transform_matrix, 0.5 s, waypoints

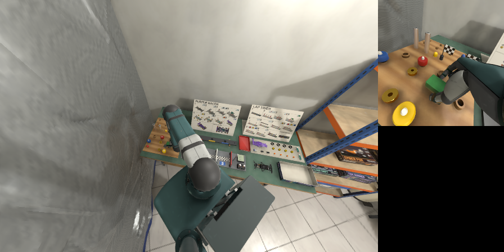R 530 -99 28, 33 31 -89, 68 -73 0, 30, tips 15 15 125, 15 77 126, 6 43 69. Base. Camera -4 125 1053, 45 -38 -81, -65 -76 0
matrix: 0.653 0.682 0.329 0.530 0.608 -0.731 0.310 -0.099 0.452 -0.003 -0.892 0.028; gripper: 0.030; thumb: 0.015 0.015 0.125; index: 0.015 0.077 0.126; middle: 0.006 0.043 0.069
base: 0.000 0.000 0.000

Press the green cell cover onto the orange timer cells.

matrix: 0.653 0.683 0.329 0.530 0.608 -0.731 0.310 -0.099 0.452 -0.003 -0.892 0.035; gripper: 0.031; index: 0.015 0.079 0.125; middle: 0.006 0.043 0.073
